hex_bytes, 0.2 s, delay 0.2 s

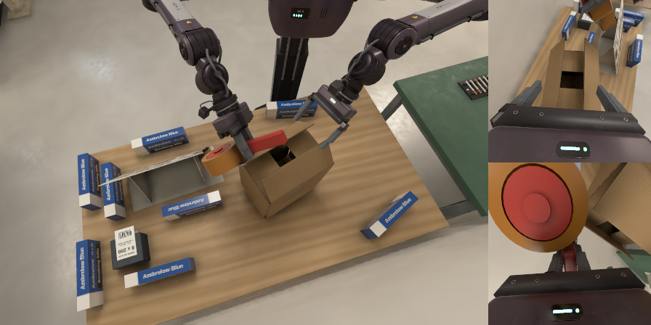R 3 594 278, 45 61 -65, 45 48 76, 22. L 179 630 360, -53 75 -40, -53 8 84, 110. Base. Camera 1069, -2 92 38, 100 3 0

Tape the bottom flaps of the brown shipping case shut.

9B76158FC8555FABFBFF67F48018047F580A80000C800800800
